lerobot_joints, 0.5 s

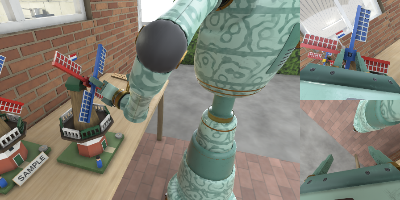R joints -43 33 1 133 56 -103 53, 132 -318 960, -1 1 -100, 0 100 1, 110. L joints -53 65 -7 104 -75 -83 -44, 291 505 1131, 96 17 20, 26 -67 -69, 33. Torso joints 548. Base. Camera -285 751 1402, 64 -58 -51, -67 -74 -1
{"right_j1.pos": -43.1, "right_j2.pos": 32.5, "right_j3.pos": 1.1, "right_j4.pos": 133.1, "right_j5.pos": 56.3, "right_j6.pos": -102.9, "right_j7.pos": 53.1, "right_grip.pos": 100, "left_j1.pos": -52.7, "left_j2.pos": 65.0, "left_j3.pos": -7.2, "left_j4.pos": 104.1, "left_j5.pos": -75.2, "left_j6.pos": -83.2, "left_j7.pos": -43.8, "left_grip.pos": 30, "t1.pos": 547.7, "forward.pos": 0.0, "left.pos": 0.0, "turn_left.pos": 0.0}

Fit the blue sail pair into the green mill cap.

{"right_j1.pos": -43.1, "right_j2.pos": 32.5, "right_j3.pos": 1.1, "right_j4.pos": 133.1, "right_j5.pos": 56.2, "right_j6.pos": -102.9, "right_j7.pos": 53.1, "right_grip.pos": 100, "left_j1.pos": -50.3, "left_j2.pos": 65.1, "left_j3.pos": -8.0, "left_j4.pos": 102.4, "left_j5.pos": -75.4, "left_j6.pos": -81.7, "left_j7.pos": -43.3, "left_grip.pos": 0, "t1.pos": 547.8, "forward.pos": -0.2, "left.pos": 0.1, "turn_left.pos": 0.0}
